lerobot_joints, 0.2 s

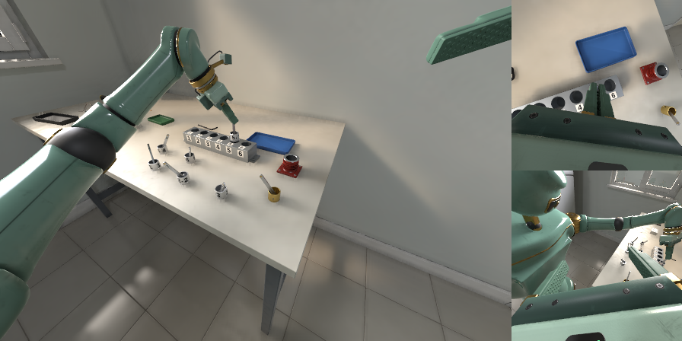R joints 100 29 -23 105 -82 105 -73, 454 -79 292, -34 89 -31, 83 44 34, 110. L joints 110 41 -50 72 -138 113 -48, 740 290 120, 41 -31 -86, -60 -80 -1, 3. Torso joints 78. Camera 284 32 315, 74 29 -61, 37 -93 0
{"right_j1.pos": 99.8, "right_j2.pos": 28.5, "right_j3.pos": -22.6, "right_j4.pos": 104.8, "right_j5.pos": -82.2, "right_j6.pos": 104.7, "right_j7.pos": -73.1, "right_grip.pos": 100, "left_j1.pos": 109.9, "left_j2.pos": 41.4, "left_j3.pos": -50.5, "left_j4.pos": 72.1, "left_j5.pos": -137.6, "left_j6.pos": 113.1, "left_j7.pos": -47.8, "left_grip.pos": 3, "t1.pos": 77.6}

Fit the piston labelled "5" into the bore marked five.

{"right_j1.pos": 99.8, "right_j2.pos": 28.5, "right_j3.pos": -22.6, "right_j4.pos": 104.8, "right_j5.pos": -82.2, "right_j6.pos": 104.6, "right_j7.pos": -73.1, "right_grip.pos": 100, "left_j1.pos": 108.8, "left_j2.pos": 41.6, "left_j3.pos": -50.2, "left_j4.pos": 72.8, "left_j5.pos": -137.5, "left_j6.pos": 112.3, "left_j7.pos": -47.3, "left_grip.pos": 0, "t1.pos": 77.7}
